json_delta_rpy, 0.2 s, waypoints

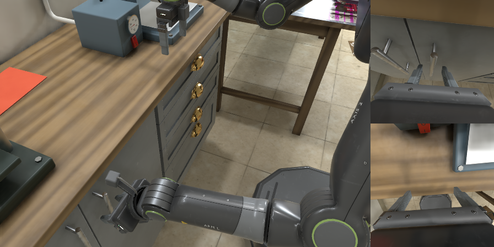R 599 4 901, 0 0 -100, 0 -100 0, 110. L 543 472 702, 71 0 -71, 0 -100 0, 50. Camera 226 715 1344, 31 -64 -71, -91 -42 -2

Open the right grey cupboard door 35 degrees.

{"right": {"position": {"x": -0.3, "y": 0.1, "z": 0.1}, "rotation": {"roll": 0.1, "pitch": -0.1, "yaw": 0.0}}, "left": {"position": {"x": 10.4, "y": -0.3, "z": -11.5}, "rotation": {"roll": 0.1, "pitch": 0.1, "yaw": 0.1}, "grip": 0.09}}
